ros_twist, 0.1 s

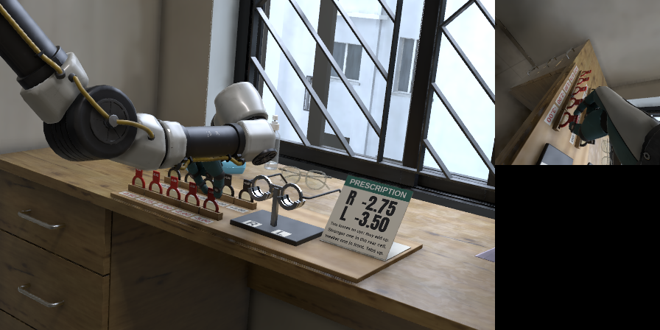R 577 -195 64, 43 2 -90, 3 100 3, 5, tips 15 33 125, 16 61 126, 6 44 69, -10 40 61, -21 40 55. Camera -420 -990 431, 79 57 -24, 60 -80 8

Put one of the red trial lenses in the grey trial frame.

twist: {linear: {x: 0.000, y: 0.000, z: 0.000}, angular: {x: 0.00, y: 0.00, z: 0.00}}
gripper: {position: 0.000}
thumb: {thumb_x: 0.000, thumb_y: 0.000, thumb_z: 0.000}
index: {index_x: 0.000, index_y: 0.000, index_z: 0.000}
middle: {middle_x: 0.000, middle_y: 0.000, middle_z: 0.000}
ring: {ring_x: 0.000, ring_y: 0.000, ring_z: 0.000}
little: {little_x: 0.000, little_y: 0.000, little_z: 0.000}
